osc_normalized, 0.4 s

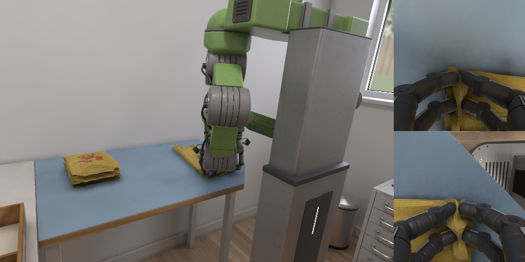R 274 -55 816, 0 2 -100, -100 0 0, 0, tips 18 -10 144, 18 6 142, -18 9 143, -18 -8 143. L 279 66 816, 0 -2 -100, 100 1 0, 0, tips 18 8 143, 18 -8 142, -18 -9 143, -18 9 143. Base. Camera -511 676 1282, 80 -54 -27, -54 -84 7

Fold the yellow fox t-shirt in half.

[0.009, 0.000, 0.090, 0.002, -0.022, 0.000, 0.99, 0.000, 0.000, 0.000, 0.000, -0.006, -0.001, 0.000, 0.000, 0.000, 0.000, 0.000, 0.000, 0.012, 0.002, 0.089, 0.000, -0.016, 0.001, 1.00, 0.000, 0.000, 0.000, 0.000, 0.000, 0.000, 0.000, 0.007, 0.001, 0.000, 0.000, 0.000, 0.000, 0.000, 0.000]
